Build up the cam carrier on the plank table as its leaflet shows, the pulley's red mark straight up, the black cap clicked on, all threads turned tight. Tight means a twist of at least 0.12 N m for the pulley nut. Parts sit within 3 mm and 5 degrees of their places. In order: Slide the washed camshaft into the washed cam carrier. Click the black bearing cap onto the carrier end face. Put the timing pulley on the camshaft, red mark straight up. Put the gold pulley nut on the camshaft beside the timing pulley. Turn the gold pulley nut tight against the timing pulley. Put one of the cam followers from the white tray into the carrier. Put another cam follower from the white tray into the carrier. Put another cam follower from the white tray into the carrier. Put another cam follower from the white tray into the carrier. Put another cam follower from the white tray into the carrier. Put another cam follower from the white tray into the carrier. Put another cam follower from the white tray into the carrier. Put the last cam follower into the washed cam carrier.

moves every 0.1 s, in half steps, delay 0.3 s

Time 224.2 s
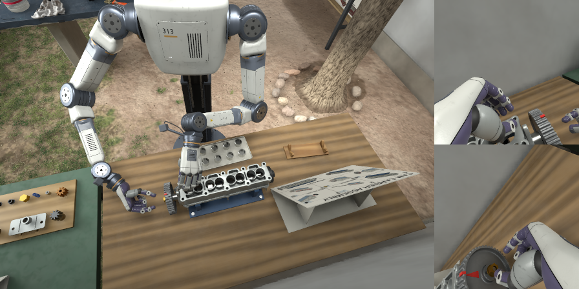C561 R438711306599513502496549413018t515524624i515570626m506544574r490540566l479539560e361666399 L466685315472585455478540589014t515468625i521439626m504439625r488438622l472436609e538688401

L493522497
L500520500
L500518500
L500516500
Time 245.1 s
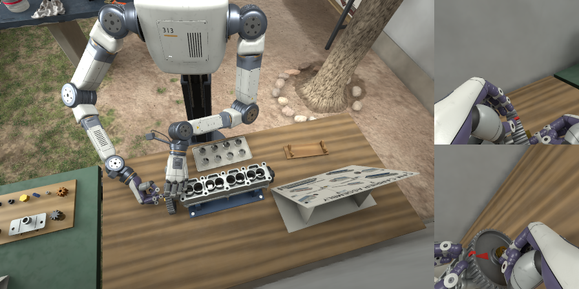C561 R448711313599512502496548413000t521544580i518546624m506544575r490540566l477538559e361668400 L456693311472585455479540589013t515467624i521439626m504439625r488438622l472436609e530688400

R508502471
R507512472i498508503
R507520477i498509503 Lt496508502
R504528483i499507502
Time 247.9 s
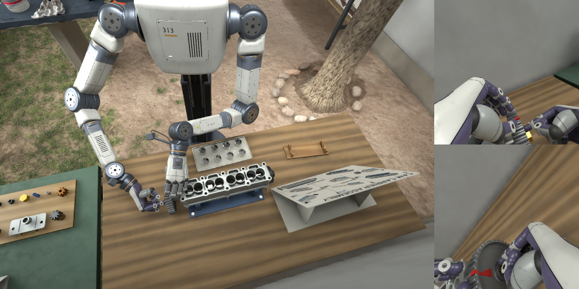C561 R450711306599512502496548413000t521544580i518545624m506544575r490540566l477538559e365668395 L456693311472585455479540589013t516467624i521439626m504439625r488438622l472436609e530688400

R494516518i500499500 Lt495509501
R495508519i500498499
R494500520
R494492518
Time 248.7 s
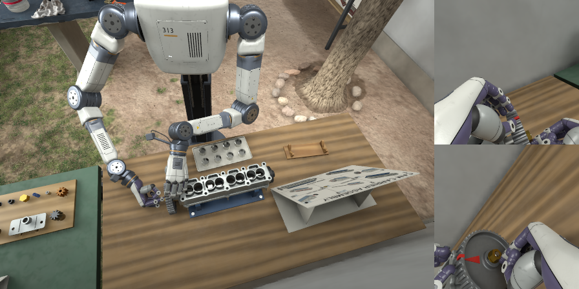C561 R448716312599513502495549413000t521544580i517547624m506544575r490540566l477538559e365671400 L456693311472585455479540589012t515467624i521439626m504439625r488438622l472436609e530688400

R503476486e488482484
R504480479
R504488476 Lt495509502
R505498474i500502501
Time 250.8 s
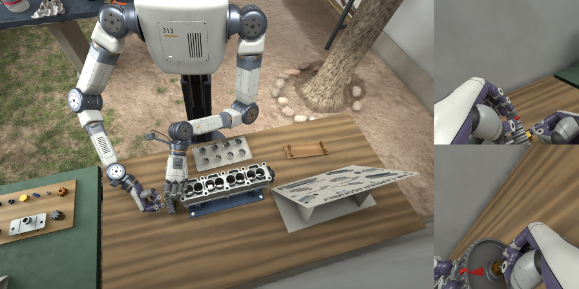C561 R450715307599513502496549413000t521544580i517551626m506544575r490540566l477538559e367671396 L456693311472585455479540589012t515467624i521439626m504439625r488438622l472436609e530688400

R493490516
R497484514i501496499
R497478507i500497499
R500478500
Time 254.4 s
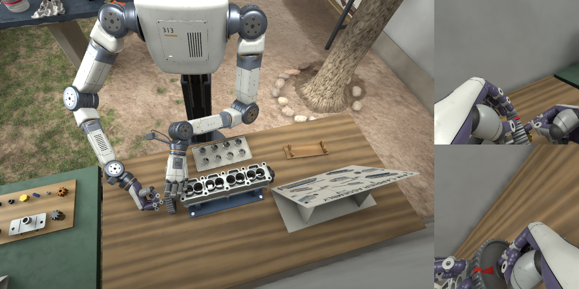C561 R450710306599512502496548413000t521544580i518545623m506544575r490540566l477538559e365668395 L456692311472585455479540589013t515467625i521439626m504439625r488438622l472436609e530688400

R494522518i498505501
R493512519
R494504520i499504501
R495498519 Lt495510501
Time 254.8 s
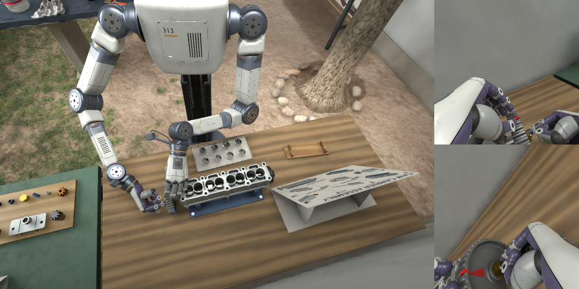C561 R450715307599512502496549413000t521544580i517548624m506544575r490540566l477538559e368671396 L456692311472585455479540589012t515466624i521439626m504439625r488438622l472436609e530688400

R496498512i499502501
hold
Ri500499500
R501502497i500499500
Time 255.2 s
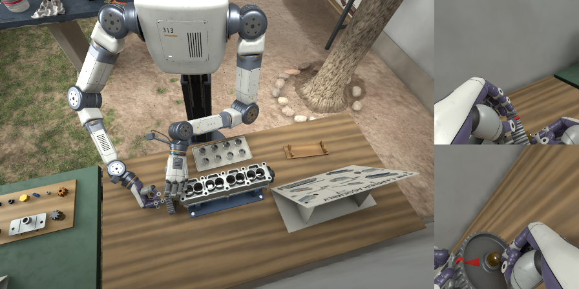C561 R449716311599513502495549413000t521544580i517550625m506544575r490540566l477538559e365670399 L456693311472585455479540589012t515467624i521439626m504439625r488438622l472436609e530688400

hold
R500498500i500497499
R499490506
R497484507
R499478503
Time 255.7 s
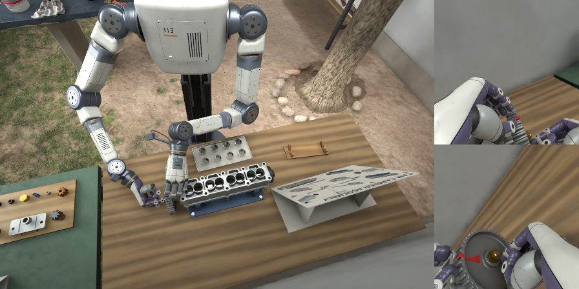C561 R449716312599513502496548413000t521544580i517551626m506544575r490540566l477538559e365670400 L456693311472585455479540589013t515467624i521439626m504439625r488438622l472436609e530688400

R499476494i500497499 Lt496509502
R503476486i500497499
R505478478 Lt496508502
R507490477i500501500 Lt496508501
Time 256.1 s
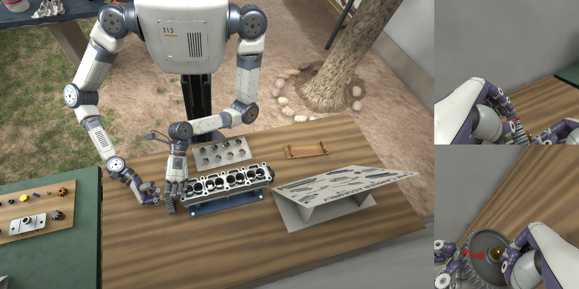C561 R448713313599513502496549413000t521544580i517548625m506544575r490540566l477538559e362668400 L456693311472585455479540589013t515467624i521439626m504439625r488438622l472436609e530688400

R505496474i500502501
R505504474
R506512475
R504518479i499503501
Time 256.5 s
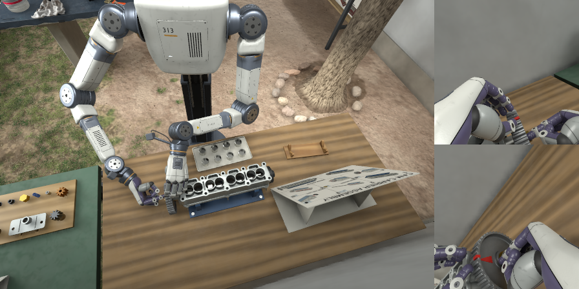C561 R449709311599513502496548413000t521544580i518544623m506544575r490540566l477538559e361666398 L456693311472585455479540589012t516467624i521439626m504439625r488438622l472436609e530688400

R502524485
R502530492i498506502
R500530500
R497528507
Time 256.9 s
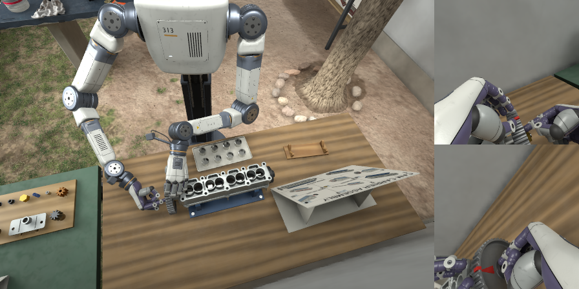C561 R450710307599512502496548413000t521544580i518543623m506544575r490540566l477538559e364667395 L456693311472585455479540589013t515467624i521439626m504439625r488438622l472436609e530688400

R496520512 Lt495509502
R495514515i500499500
R494506518
R494502520i500498499
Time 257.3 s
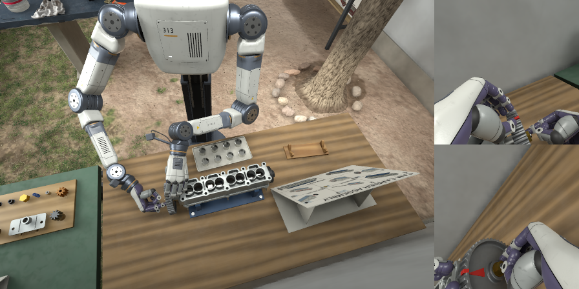C561 R450715306599513502496549413000t521544580i517549625m506544575r490540566l477538559e368670396 L456693311472585455479540589012t516467624i521439626m504439625r488438622l472436609e530688400

R493492519
R496488517
R496480509i500501501e477482500
R499478503i500502501
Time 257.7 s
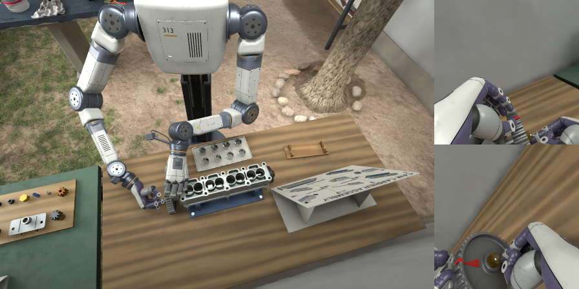C561 R449716310599513502496549413000t521544580i517548625m506544575r490540566l477538559e366671399 L456693311472585455479540589012t515466624i521439626m504439625r488438622l472436609e530688400

R500478496 Lt495510501
R503478486
R504478476
R506488475i499502501
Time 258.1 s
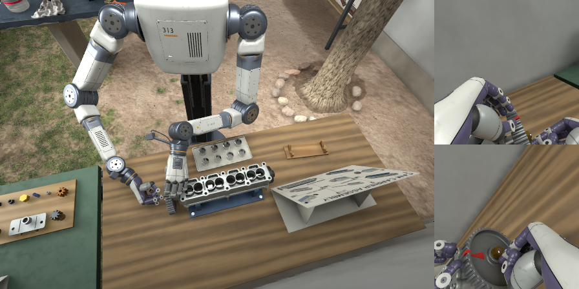C561 R448713313599513502496549413000t521544580i517547624m506544575r490540566l477538559e362668400 L456693311472585455479540589012t515466624i521439626m504439625r488438622l472436609e530688400

R505496474 Lt496509502
R507504472
R508512474
R506520480i499504501
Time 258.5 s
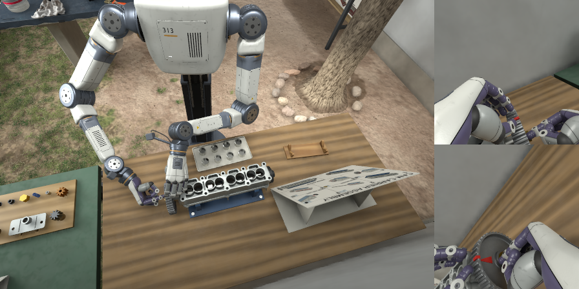C561 R449709311599513502496548413000t521544580i518545623m506544575r490540566l477538559e361666398 L456693311472585455479540589013t515467624i521439626m504439625r488438622l472436609e530688400

R502526485
R502532492
R500530500i499505502
R498528508 Lt495509501
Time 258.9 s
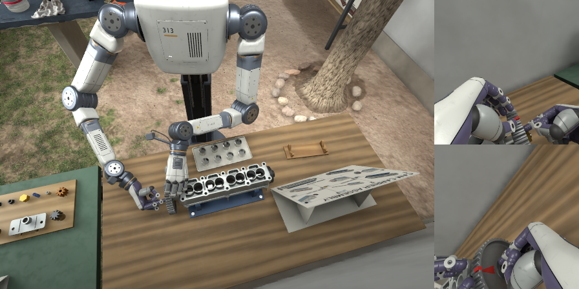C561 R450710307599512502496548413000t521544580i518545624m506544575r490540566l477538559e364667395 L456692311472585455479540589013t515467624i521439626m504439625r488438622l472436609e530688400

R494522513
R493514516i500499500
R494508518i500497499
R494500520
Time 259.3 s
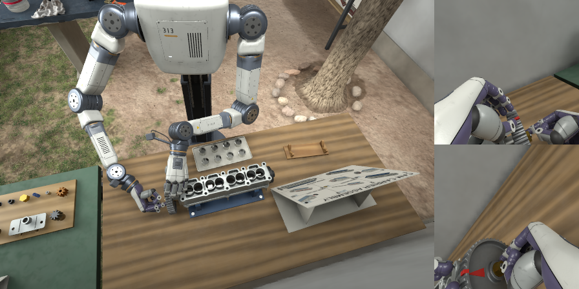C561 R450715306599513502496549413000t521544580i517550625m506544575r490540566l477538559e367670396 L456693311472585455479540589013t515467624i521439626m504439625r488438622l472436609e530688400

R494494518
R495486515 Lt496508502
R497482511
R498478504i500501500
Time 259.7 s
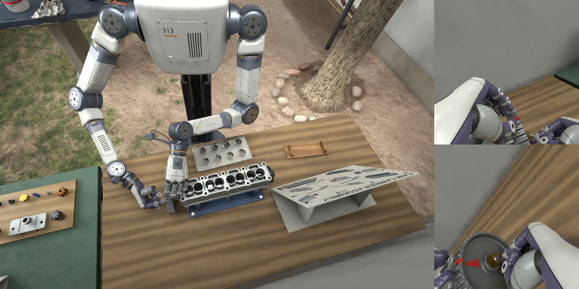C561 R449716310599513502496549413000t521544580i517548624m506544575r490540566l477538559e366671399 L456693311472585455479540589013t515467624i521439626m504439625r488438622l472436609e530688400

R500478496
R502478487
R505480478e496484479
R505490478i500502501 Lt496510501
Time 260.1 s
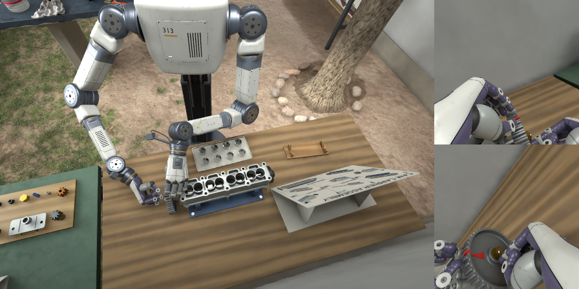C561 R448713313599513502496549413000t521544580i517546624m506544575r490540566l477538559e362669400 L456693311472585455479540589012t515466624i521439626m504439625r488438622l472436609e530688400

R504496479
Ri500502501
Ri499503501 Lt495509501
hold
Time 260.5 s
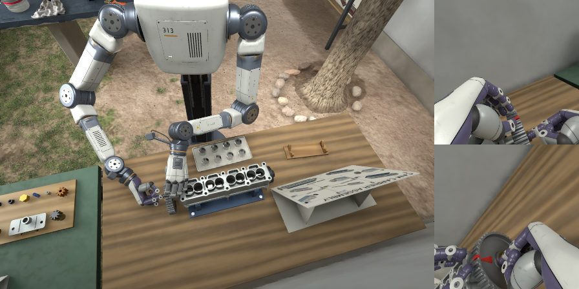C561 R449709311599513502496548413000t521544580i518544623m506544575r490540566l477538559e361666397 L456693311472585455479540589012t516466624i521439626m504439625r488438622l472436609e530688400

hold
R492502486501494497500i499504501
R481504477501488494500
R465514474503480489500
